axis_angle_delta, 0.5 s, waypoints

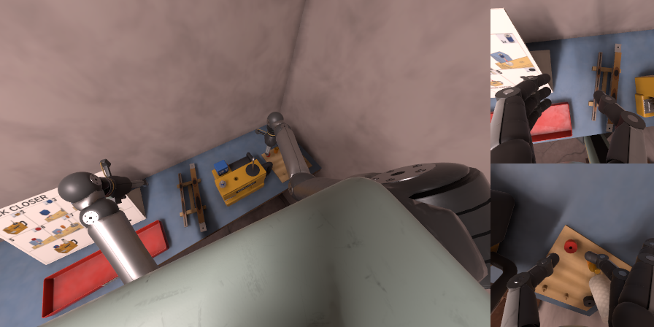R 575 -393 67, 0 -1 -100, 68 -73 1, 40, tips 0 -30 145, 23 103 129, 0 27 146, -23 100 131. L 524 263 253, 40 -4 -92, -9 -100 0, 68, tips 0 44 145, 23 -42 147, 0 -42 147, -23 -42 147. Base. Camera 117 -29 842, 48 -22 -85, -41 -91 0

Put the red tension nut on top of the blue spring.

right position: 0.0 0.2 -3.9; rotation: 0.94 -0.33 -0.03 0.5; gripper: 4.0; thumb: 0.0 0.0 0.0; index: 0.0 0.0 -0.1; middle: 0.0 0.0 0.0; ring: 0.0 0.3 -0.3
left position: 0.0 0.0 0.0; gripper: 6.9; thumb: 0.0 0.1 0.0; index: 0.0 0.0 0.0; middle: 0.0 0.0 0.0; ring: 0.0 0.0 0.0
base: 0.0 0.0 0.0
